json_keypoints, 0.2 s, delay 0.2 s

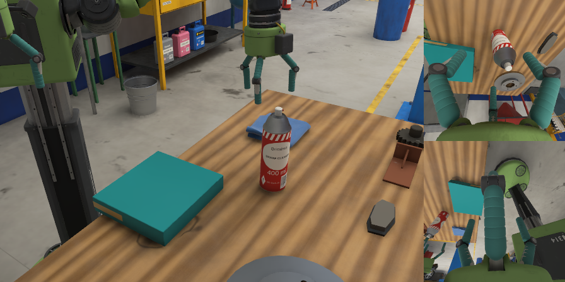R 408 68 321, 0 0 -100, 0 -100 0, 102. L 318 551 225, 10 4 -99, 6 100 4, 102. Camera 1039 291 566, -84 16 -52, 20 98 -2
{"right": {"points": [407.7, 67.4, 441.2, 407.6, 128.5, 321.2, 407.7, 6.6, 321.1]}, "left": {"points": [306.6, 546.4, 344.5, 321.7, 611.9, 227.9, 314.5, 490.3, 222.4]}}

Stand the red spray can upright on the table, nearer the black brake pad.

{"right": {"points": [407.4, 67.5, 441.3, 407.4, 128.6, 321.3, 407.5, 6.6, 321.2]}, "left": {"points": [300.5, 548.1, 337.9, 336.3, 618.6, 229.0, 319.3, 498.7, 214.1]}}
